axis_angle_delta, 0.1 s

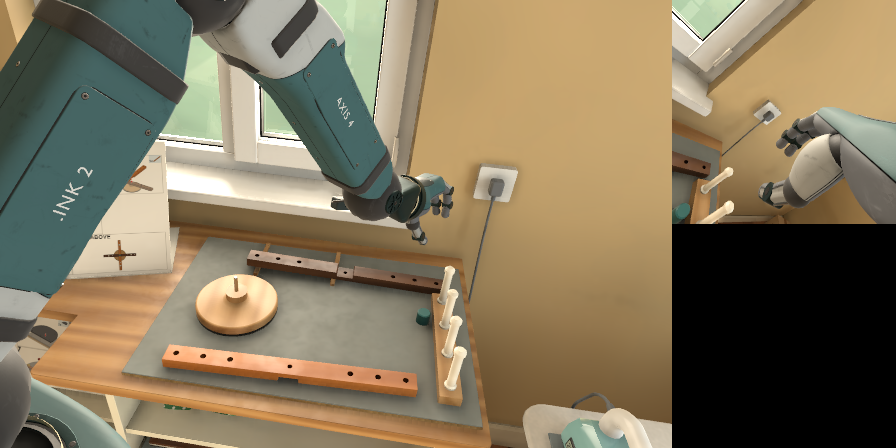R 677 -215 286, 39 -25 -89, 88 -19 44, 49, tips 15 15 124, 24 79 125, 6 79 125. Base. Camera -17 -309 706, 79 30 -54, 40 -91 7

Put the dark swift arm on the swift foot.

position: 1.8 3.3 -3.8; rotation: -0.36 -0.08 0.93 4.3; gripper: 5.0; thumb: 0.0 -0.1 0.0; index: 0.0 0.0 0.0; middle: 0.0 0.0 0.0
base: 0.0 0.0 0.0
